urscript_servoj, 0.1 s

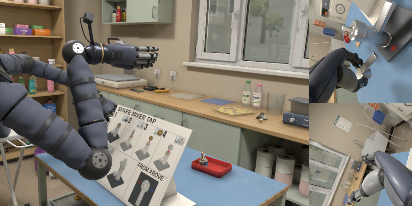R joints 46 16 -21 142 -3 -96 127, 522 -141 503, 79 60 10, 61 -78 -17, 96, tips 15 -12 123, 21 106 124, 4 106 125, -13 107 122, -28 104 102. L joints 86 63 -106 89 116 -30 -79, 606 308 117, 46 10 -88, -21 98 0, 26, tips 15 -26 124, 24 -66 125, 6 -68 125, -10 -40 59, -21 -40 53. Torso joints 735. Base. Camera 82 -1023 527, 49 85 -21, 87 -49 3
servoj([0.7964, 0.2773, -0.3668, 2.4722, -0.0528, -1.6713, 2.2138]) # right
rq_move(0) # right
set_thumb([0.015, -0.012, 0.123]) # right
set_index([0.021, 0.106, 0.124]) # right
set_middle([0.004, 0.106, 0.125]) # right
set_ring([-0.013, 0.107, 0.122]) # right
set_little([-0.028, 0.104, 0.102]) # right
servoj([1.4992, 1.0950, -1.8416, 1.5579, 2.0197, -0.5247, -1.3829]) # left
rq_move(185) # left
set_thumb([0.015, -0.026, 0.124]) # left
set_index([0.024, -0.066, 0.125]) # left
set_middle([0.006, -0.068, 0.125]) # left
set_ring([-0.010, -0.040, 0.059]) # left
set_little([-0.021, -0.040, 0.053]) # left
set_torso([0.735])
set_base([0.000, 0.000, 0.0000])

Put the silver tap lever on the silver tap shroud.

servoj([0.7972, 0.2772, -0.3663, 2.4726, -0.0525, -1.6724, 2.2133]) # right
servoj([1.6231, 1.1229, -1.8663, 1.6973, 1.8808, -0.5697, -1.1647]) # left
rq_move(226) # left
set_thumb([0.016, -0.043, 0.119]) # left
set_index([0.023, -0.058, 0.123]) # left
set_middle([0.005, -0.058, 0.121]) # left
set_ring([-0.010, -0.041, 0.057]) # left
set_little([-0.021, -0.041, 0.051]) # left
set_base([0.000, 0.000, -0.0001])
